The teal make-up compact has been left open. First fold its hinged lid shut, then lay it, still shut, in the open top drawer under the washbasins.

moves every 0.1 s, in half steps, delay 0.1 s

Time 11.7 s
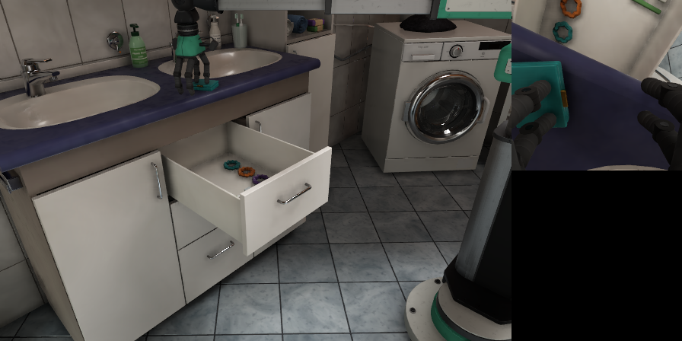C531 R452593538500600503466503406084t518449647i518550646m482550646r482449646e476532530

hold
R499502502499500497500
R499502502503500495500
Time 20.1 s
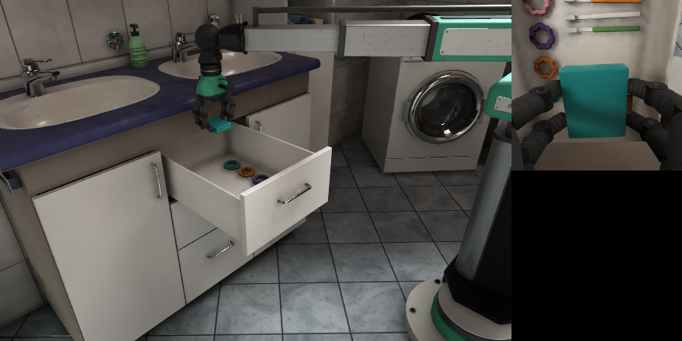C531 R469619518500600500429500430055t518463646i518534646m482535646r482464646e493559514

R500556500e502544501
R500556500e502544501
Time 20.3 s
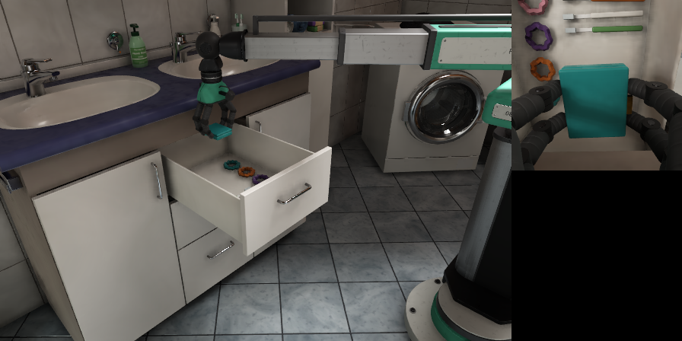C531 R469623518500600500429500430055t518463646i518534646m482535646r482464646e493561514

R500556500e502544501
R500558500e502544501
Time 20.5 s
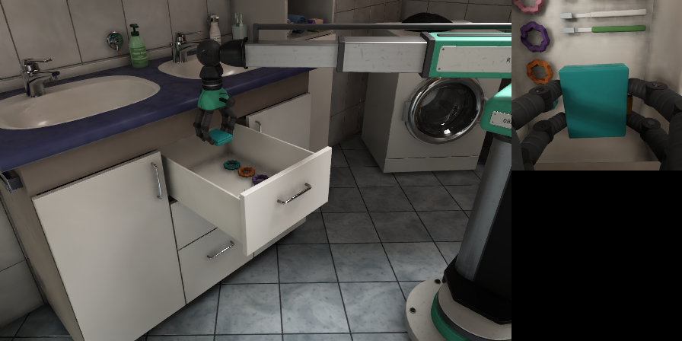C531 R469629518500600500429500430055t518463646i518534646m482535646r482464646e493569514

R500558500e500544500
R500558500e500544500
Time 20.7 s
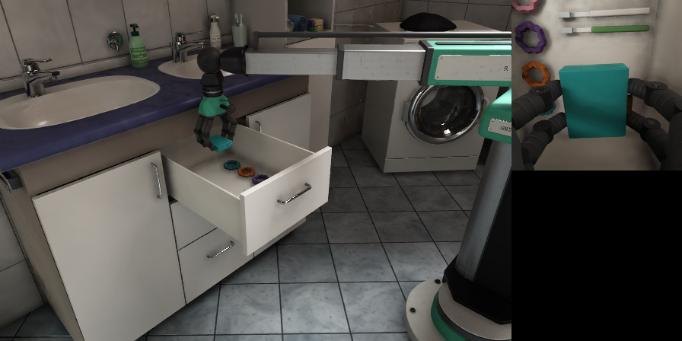C531 R469634518500600500429500430055t518463646i518534646m482535646r482464646e493574514

R500556500e500544500
R500556500e502544501
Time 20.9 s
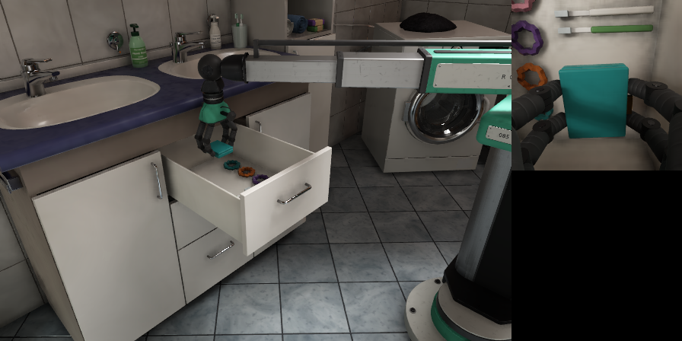C531 R469639518500600500429500430055t518463646i518534646m482535646r482464646e493579514

R500558500e502544501
R500556500e502544501
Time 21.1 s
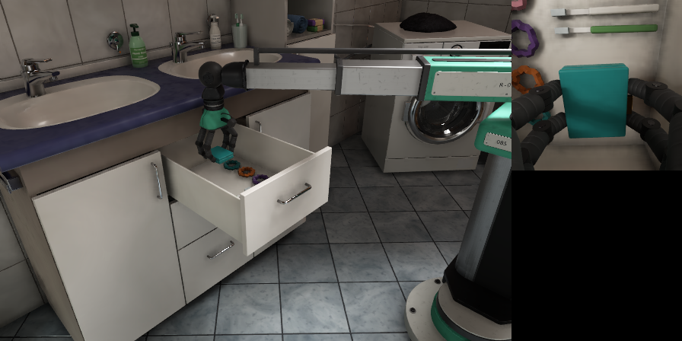C531 R469644518500600500429500430055t518463646i518534646m482535646r482464646e493584514

R502556501e502544501
R502556501e500544500
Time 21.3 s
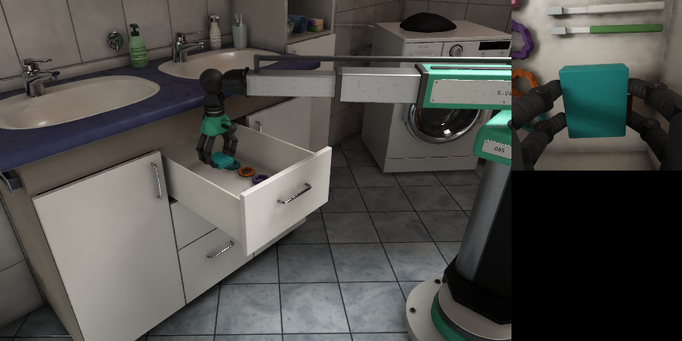C531 R469649518500600500429500430055t518463646i518534646m482535646r482464646e493589514

R500556500e500544500
R498556499e500544500
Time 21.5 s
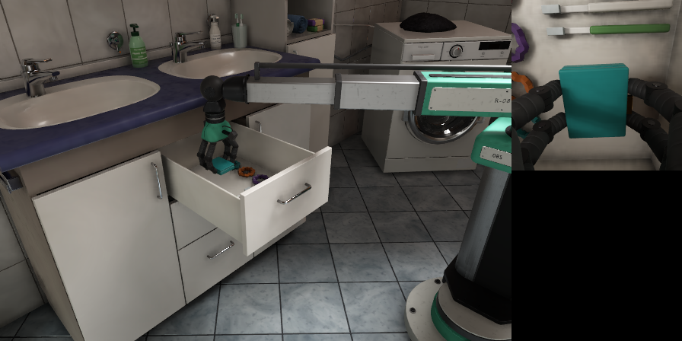C531 R469654518500600500429500430055t518463646i518534646m482535646r482464646e493594514

R500556500e500544500
R500554500e500544500
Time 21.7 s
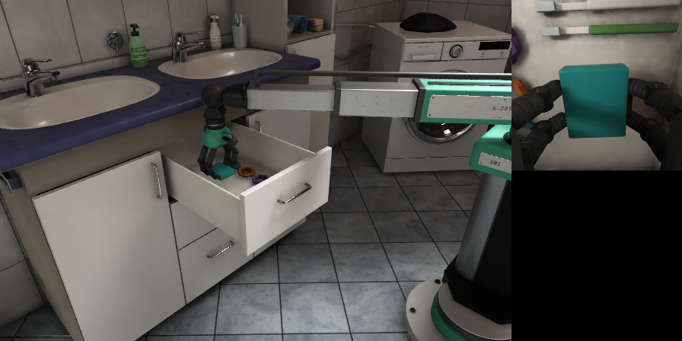C531 R469659518500600500429500430055t518463646i518534646m482535646r482464646e493599514

R500552500e500544500
R500546500e500544500
